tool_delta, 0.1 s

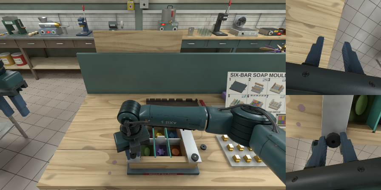R -36 485 290, 0 100 0, 94 0 34, 26. L -371 279 302, 0 100 0, -100 0 0, 36. Base. Head 0 36. Camera 594, 0 59 81, 100 0 0

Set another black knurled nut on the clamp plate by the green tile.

R500500507500500500475 B500500500
